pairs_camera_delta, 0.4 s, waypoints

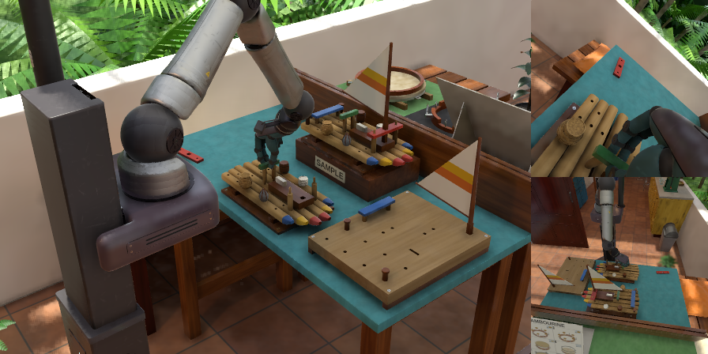R 8 -40 1804, 3 85 52, -60 -40 69, 8, tips 16 35 124, 24 58 125, 7 58 125, -10 43 56, -22 42 51. Base. Camera 986, -3 -86 -50

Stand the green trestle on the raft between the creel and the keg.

position x=-1 y=+5 z=+4 rotation rx=-1.3 ry=+0.5 rz=-0.8 grip=-8 thumb thumb_x=+1 thumb_y=+15 thumb_z=-5 index index_x=-1 index_y=-7 index_z=-3 middle middle_x=-1 middle_y=-7 middle_z=-4 ring ring_x=+0 ring_y=+0 ring_z=+0 little little_x=+0 little_y=+0 little_z=+0 | base forward=+0 left=+0 turn_left=+0.0
